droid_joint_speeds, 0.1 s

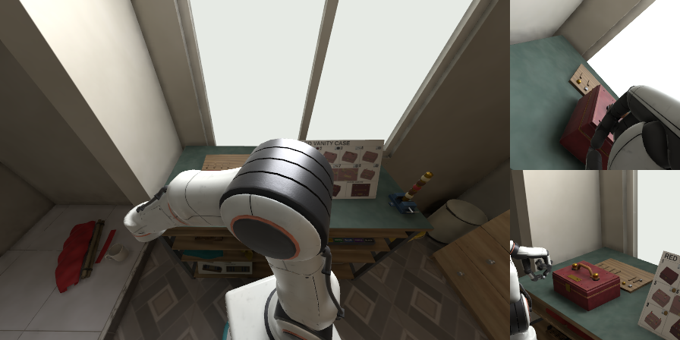R joints -50 9 124 -84 69 88, 499 234 96, 15 -27 -95, 93 -30 23, 0, tips 25 53 154, 27 79 157, 9 64 89, -14 61 79, -31 59 72. Torso joints 496. Base. Camera 20 132 709, 70 -22 -67, -30 -95 0

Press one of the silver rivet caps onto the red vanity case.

[0.12, 0.16, -0.28, -0.04, 0.18, -0.89, 1.00, 0.000, 0.000, 0.000, 0.000, 0.000, 0.000, 0.000, 0.000, 0.000, 0.000, 0.000, 0.000, 0.000, 0.000, 0.000, 0.000, 0.000, 0.000, 0.00]
